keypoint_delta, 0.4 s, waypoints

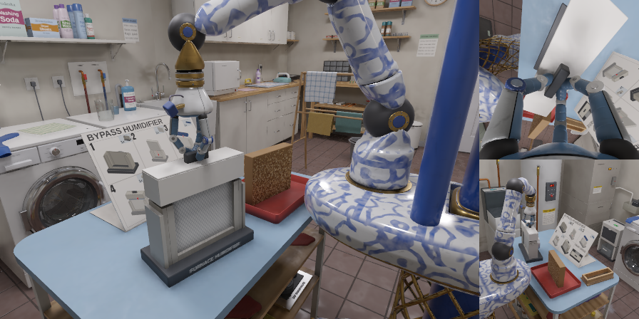R -103 213 632, 1 100 -1, -68 1 73, 8, tips 0 -18 145, 6 7 142, -5 7 142. Base. Camera 1294, 0 34 94, 100 1 0

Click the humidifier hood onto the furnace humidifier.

R501506499507500493491499510t500532479i486475482m513475482 B500500500
